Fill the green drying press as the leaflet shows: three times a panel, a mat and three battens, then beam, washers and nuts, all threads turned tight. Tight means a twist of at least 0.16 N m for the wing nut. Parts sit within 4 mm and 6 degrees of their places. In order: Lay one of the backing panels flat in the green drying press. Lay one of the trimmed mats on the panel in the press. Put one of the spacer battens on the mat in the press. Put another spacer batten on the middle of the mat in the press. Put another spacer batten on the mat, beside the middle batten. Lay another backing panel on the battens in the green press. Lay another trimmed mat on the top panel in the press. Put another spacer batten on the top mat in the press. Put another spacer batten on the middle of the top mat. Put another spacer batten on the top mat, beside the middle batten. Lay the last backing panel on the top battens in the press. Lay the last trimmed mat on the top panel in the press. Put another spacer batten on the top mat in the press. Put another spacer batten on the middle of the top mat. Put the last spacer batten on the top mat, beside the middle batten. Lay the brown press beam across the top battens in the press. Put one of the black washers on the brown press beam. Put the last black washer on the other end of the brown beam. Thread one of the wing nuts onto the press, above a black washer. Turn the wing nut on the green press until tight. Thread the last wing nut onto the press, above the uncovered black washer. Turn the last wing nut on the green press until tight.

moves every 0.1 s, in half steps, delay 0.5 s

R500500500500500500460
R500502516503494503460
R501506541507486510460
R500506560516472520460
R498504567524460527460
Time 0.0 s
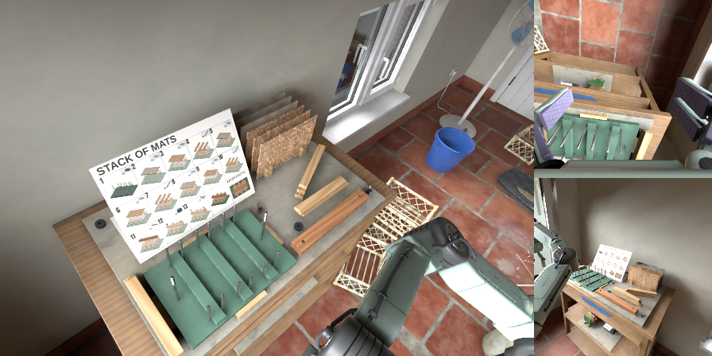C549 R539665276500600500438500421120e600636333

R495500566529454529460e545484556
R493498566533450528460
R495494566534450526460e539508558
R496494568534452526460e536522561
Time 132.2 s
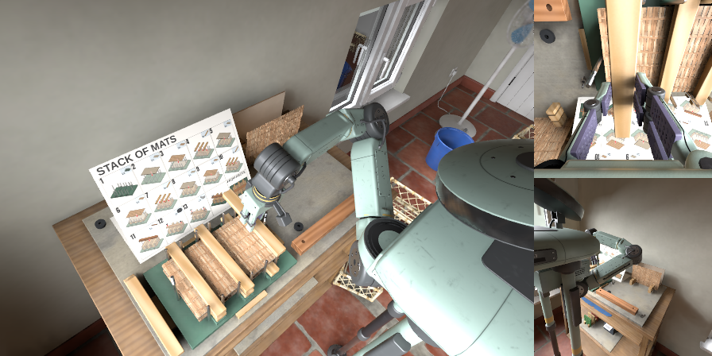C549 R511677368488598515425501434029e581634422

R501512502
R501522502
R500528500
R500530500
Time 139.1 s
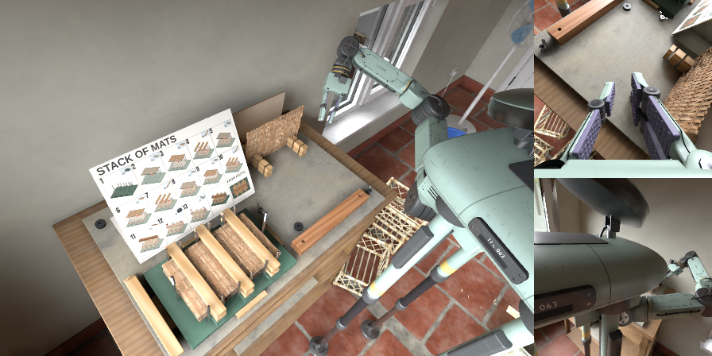C549 R573677487475565429403486522021e659663480

R438516575463542516500
R431516567465544516500
R433516556469540515500
R435514543475534515500
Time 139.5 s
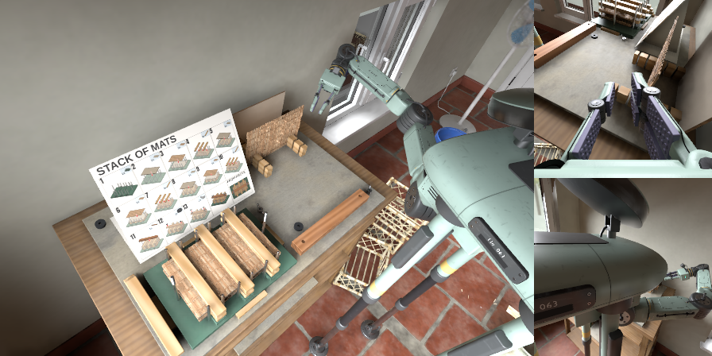C549 R564680506447533422416489553021e651674483

R446510521484526511500
R460504505491516505500
R481498499497508503500
R493498498
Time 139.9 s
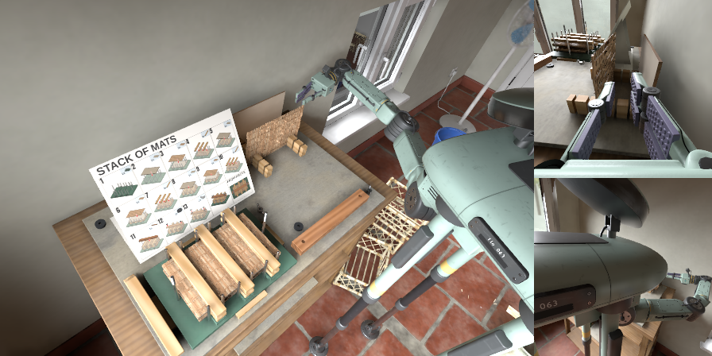C549 R550684520424507435435497576021e645685483

hold
hold
hold
hold
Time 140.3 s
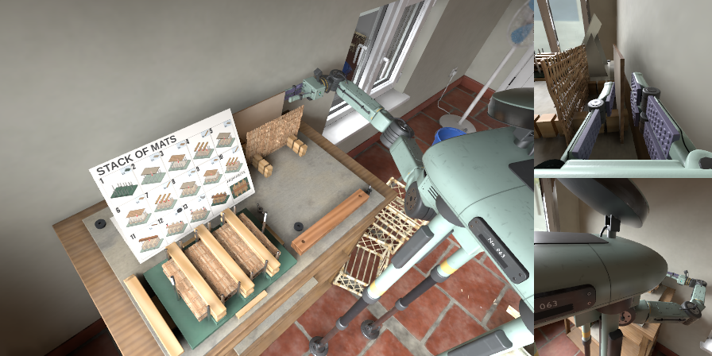C549 R543685521418500443443500582021e645691482

hold
R498500499
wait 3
R486500487500492500500
R473502476498484501500
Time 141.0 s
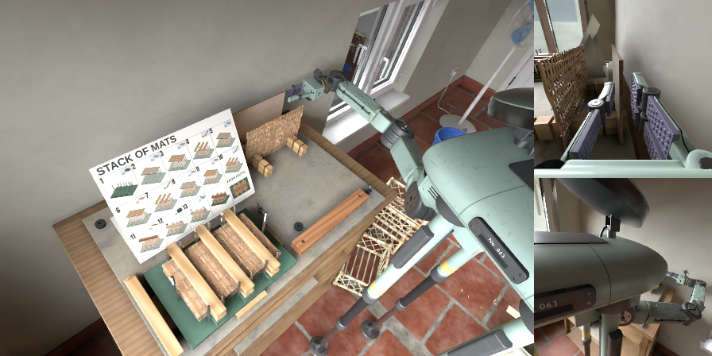C549 R543685521418500443443500582021e645691482

R468502474498484501500
R474500480500486500500
R487498489
hold
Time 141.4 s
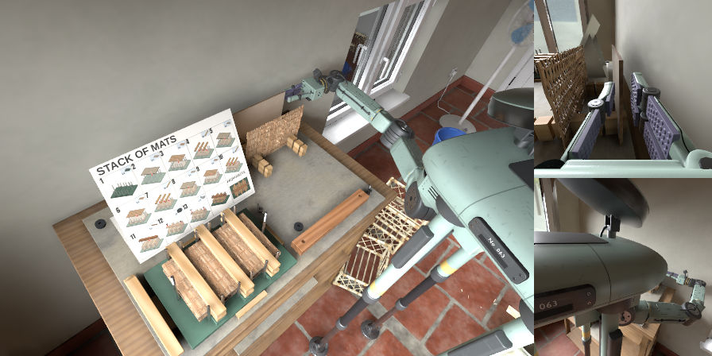C549 R542685521418500443443500582021e643691482

hold
hold
R499502498500500500479
hold
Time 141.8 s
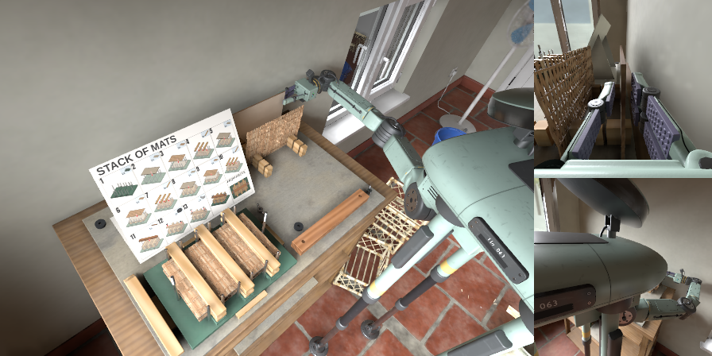C549 R536685516425500434434500575021e634690482

R500500500
hold
hold
hold
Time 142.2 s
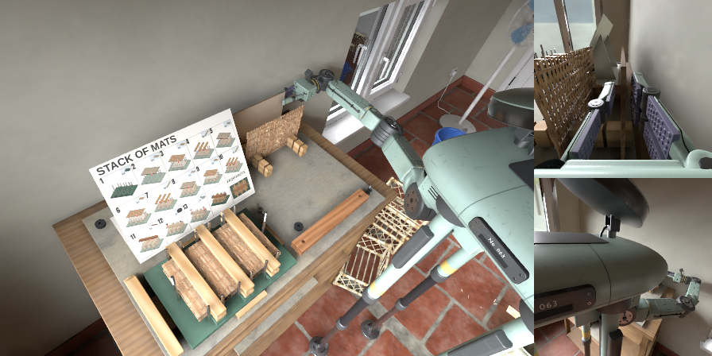C549 R536685515425500434434500575021e634690482

hold
hold
R500488500
R500466500
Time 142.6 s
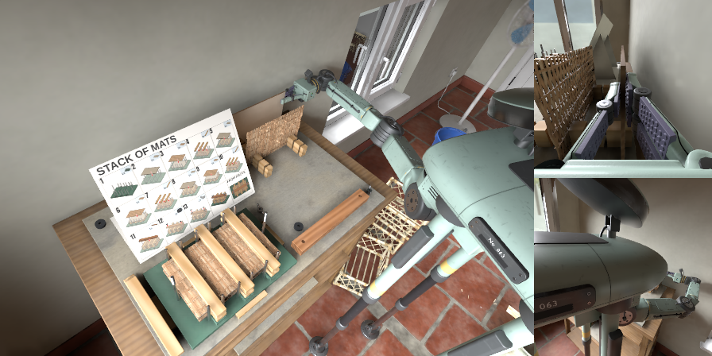C549 R536686515425500434434500575006e634690482

R500438500
R500414500e498454507
R500398500499502502500e504444505
R500392500499506502500e513448503
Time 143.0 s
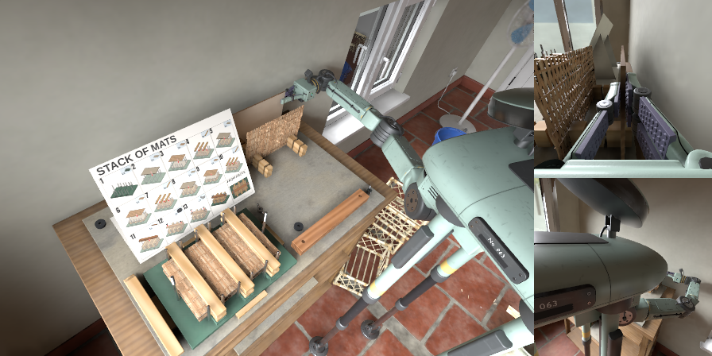C549 R536685515425500434434500575006e634689482

R502390499499510502500e525454499
R502398499498514501500
R502410499497514503500
R500436500499510502500
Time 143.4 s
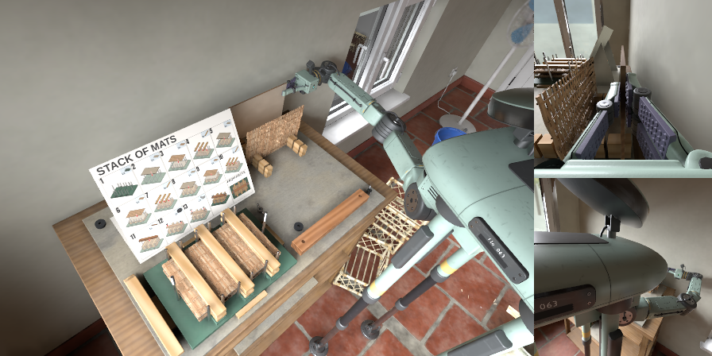C549 R536668515425501434434500575006e635680483

R500462500499506502500
R500482500
hold
hold
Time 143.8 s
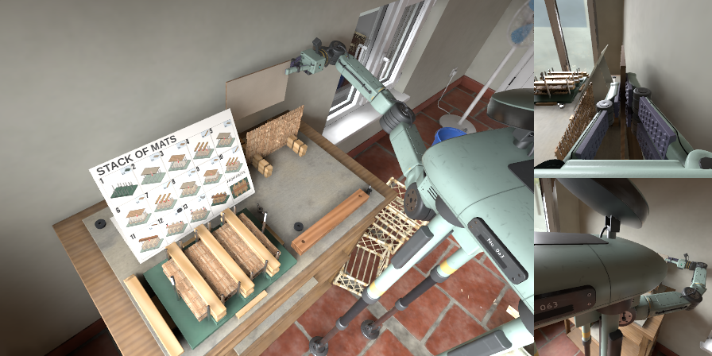C549 R536646515419501441441500581006e640670483

hold
hold
R514498490494500500500
R530492481487502497500
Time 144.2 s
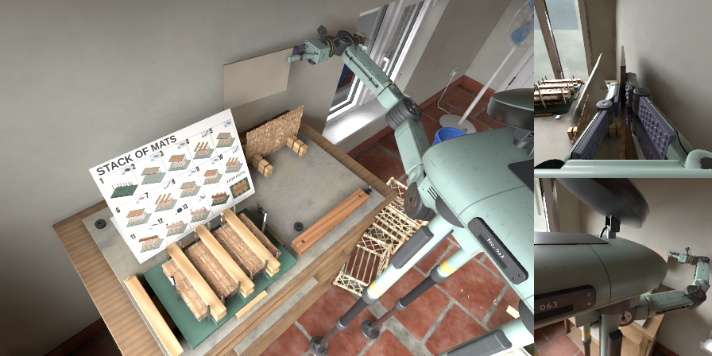C549 R536641515418500443443500582006e641668483

R544478479475504492500
R552468479463504485500
R560474469452504478500
R567488458447502475500e601492474
R572504445447500473500e610494463
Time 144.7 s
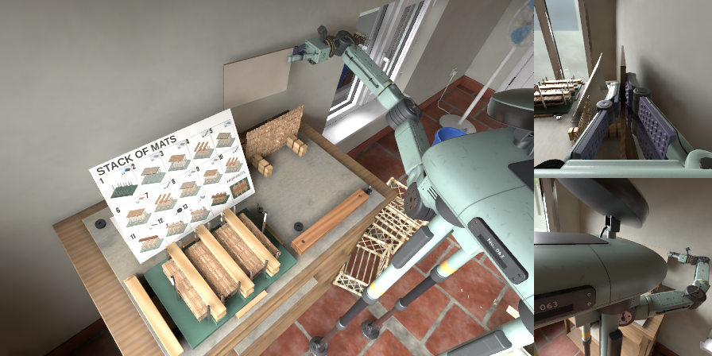C549 R538641514417499444444503582006e647669483

R572518438448500471500e610498455
R566528438453500474500
R553530446461500478500
R538526458470500483500
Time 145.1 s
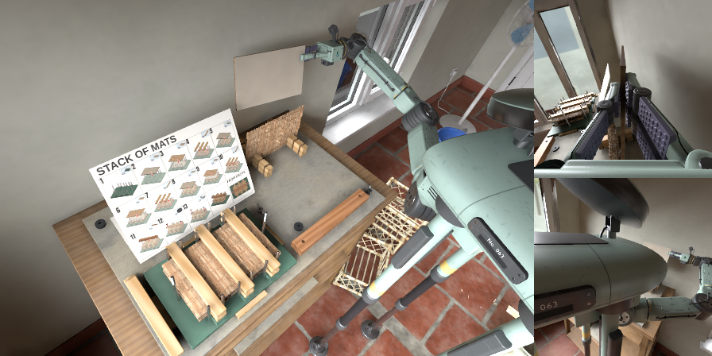C549 R550636508415495448449534579006e665669479

R524518473482500488500
R511510487490500494500
hold
R500500500
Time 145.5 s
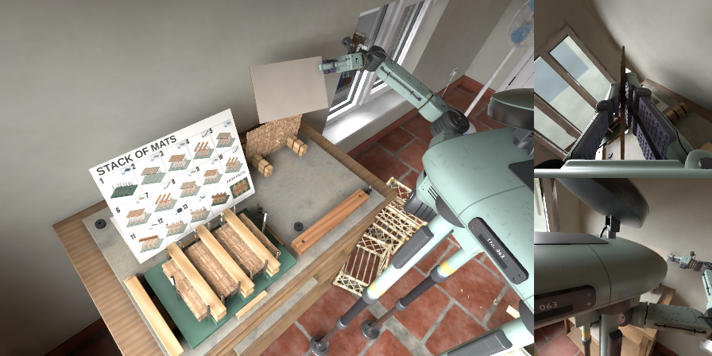C549 R565641494413494451462572559006e687669469

hold
hold
B498504505
B496510513
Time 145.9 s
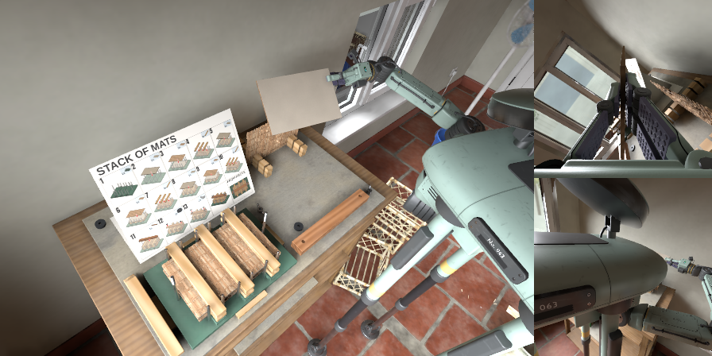C549 R569644490412495452467579552006e692668466

B493517521
B490523529
B487529537
B485534543
B484537546
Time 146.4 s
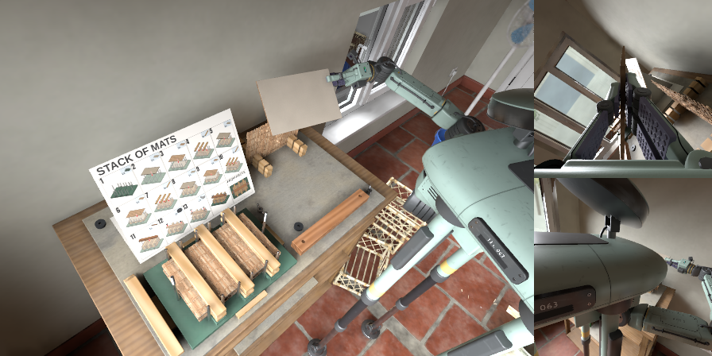C549 R565644487413495450466579552006e688668465

B483538548
B483539551
B483539551
B484536546
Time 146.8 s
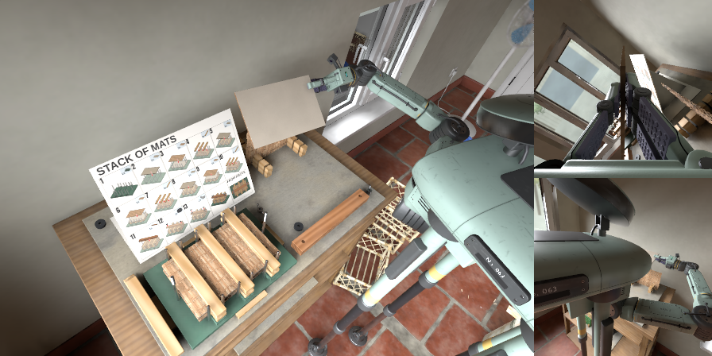C549 R540644468419495441461579548006e665668459

B485534543
B487529538
B489524531
B492518523
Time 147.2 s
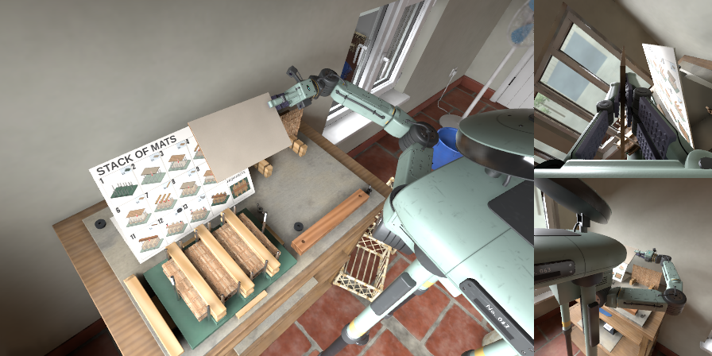C549 R512644440427495431455579542006e633668447

B495511514
hold
hold
hold
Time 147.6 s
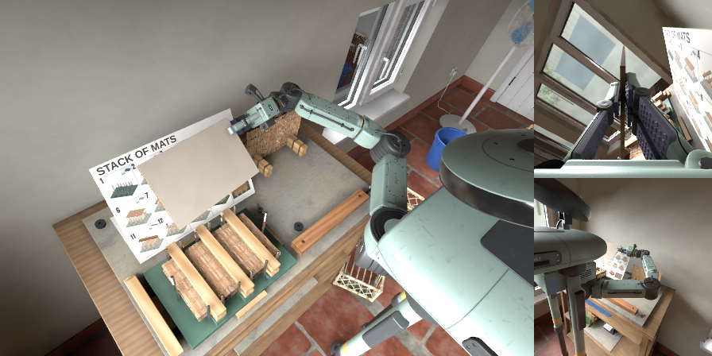C549 R489644411437495423450579536006e611668433

hold
hold
hold
hold
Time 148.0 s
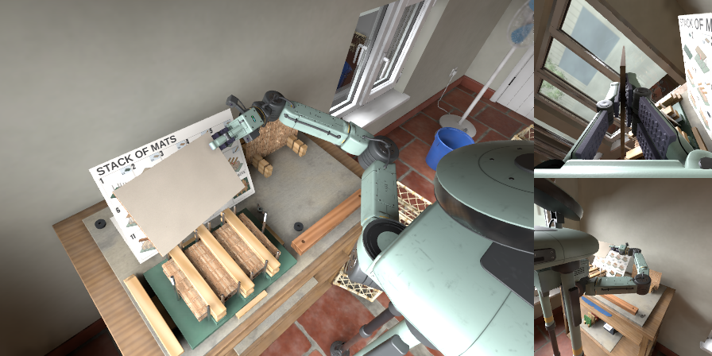C549 R484644403439495421449579535006e606668430

R510508493495500495500
R524518483489500489500
R542530472479504477500
R557542459474510466500
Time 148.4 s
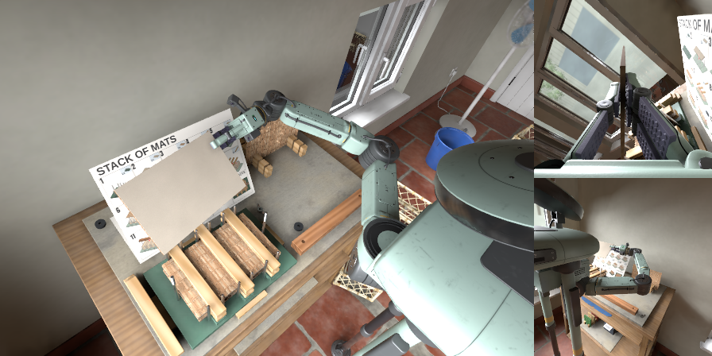C549 R484644403439495421449579535006e606668430

R567556450471514456500e607470454
R572564447470514450500e610452440
R567566450475514453500e594452436
R559566457478512458500e577462441
